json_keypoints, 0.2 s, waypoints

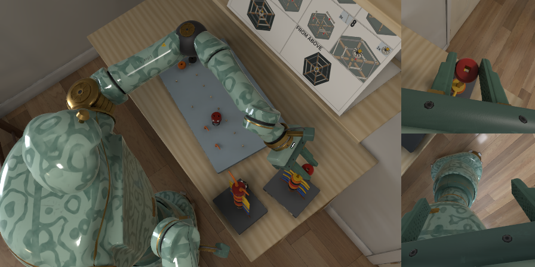R 282 -160 293, 0 0 -100, 0 -100 0, 110. L 606 10 273, 55 -45 -70, -63 -78 1, 31. Base. Camera 399 -243 1187, -6 40 -92, 99 -10 -11
{"right": {"points": [282.1, -159.7, 412.7, 281.9, -94.8, 292.6, 281.9, -224.8, 292.7]}, "left": {"points": [539.6, 64.0, 357.0, 589.8, -10.2, 273.2, 621.9, 29.6, 272.8]}, "base": [0.0, 0.0, 0.000]}

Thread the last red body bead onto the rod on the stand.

{"right": {"points": [281.9, -159.2, 412.8, 281.7, -94.4, 292.7, 281.7, -224.4, 292.9]}, "left": {"points": [529.9, 72.7, 355.7, 583.0, 2.4, 271.7, 608.9, 34.5, 271.3]}, "base": [-0.1, 0.2, 0.000]}
